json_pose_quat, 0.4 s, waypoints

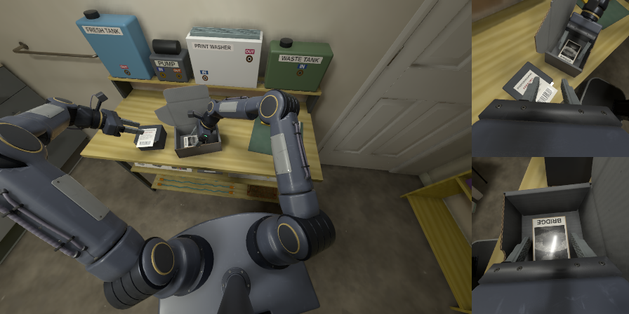R 586 91 35, -1 62 -78, 100 0 0, 83. L 584 298 173, 27 -62 -74, -90 -43 4, 44. Base. Camera 42 -13 673, 53 -11 -84, -21 -98 0
{"right": {"position": [0.586, 0.091, 0.035], "rotation": [0.235, -0.666, -0.669, -0.231], "gripper": 0.083}, "left": {"position": [0.584, 0.298, 0.173], "rotation": [0.206, 0.793, -0.490, 0.298], "gripper": 0.044}, "base": [0.000, 0.000, 0.000]}

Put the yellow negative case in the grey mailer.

{"right": {"position": [0.584, 0.081, 0.099], "rotation": [0.233, -0.669, -0.666, -0.232]}, "left": {"rotation": [0.206, 0.793, -0.490, 0.297]}}
